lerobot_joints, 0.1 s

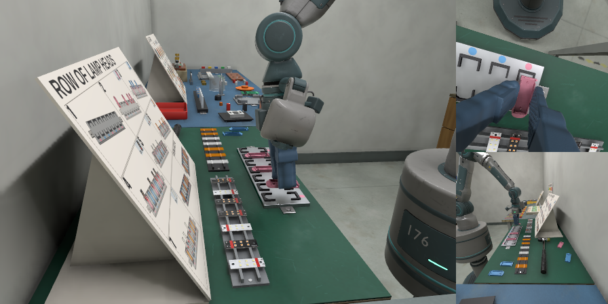R joints 18 23 118 11 46 -11, 456 -104 48, -6 17 -98, 28 95 15, 19. Torso joints 76. Base. Camera 783 357 310, -39 -85 -35, -91 40 2
{"j1.pos": 18.3, "j2.pos": 23.2, "j3.pos": 117.9, "j4.pos": 11.4, "j5.pos": 45.7, "j6.pos": -10.7, "grip.pos": 21, "t1.pos": 76.3, "forward.pos": 0.0, "left.pos": 0.0, "turn_left.pos": 0.0}

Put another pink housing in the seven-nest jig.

{"j1.pos": 18.1, "j2.pos": 24.6, "j3.pos": 118.4, "j4.pos": 10.8, "j5.pos": 43.7, "j6.pos": -10.8, "grip.pos": 19, "t1.pos": 76.3, "forward.pos": 0.0, "left.pos": -0.2, "turn_left.pos": 0.0}
